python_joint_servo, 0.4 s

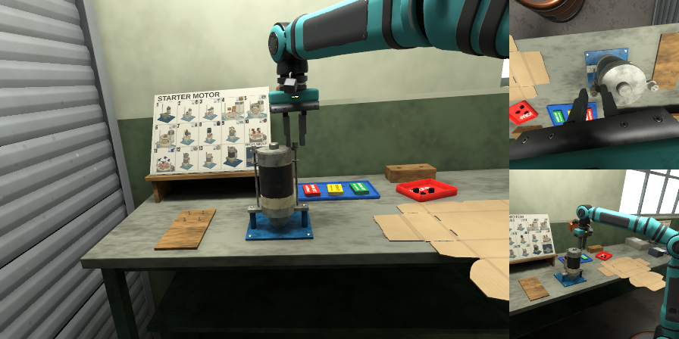R joints 1 4 84 0 91 19, 702 -8 239, 0 0 -100, 33 94 0, 24. Camera 61 352 385, 90 -35 -28, -38 -92 -8
arm.servo_j([0.011, 0.077, 1.473, -0.003, 1.590, 0.325])
arm.gripper.move(0.024)

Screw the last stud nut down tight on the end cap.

arm.servo_j([0.012, 0.075, 1.475, 0.002, 1.585, -0.658])
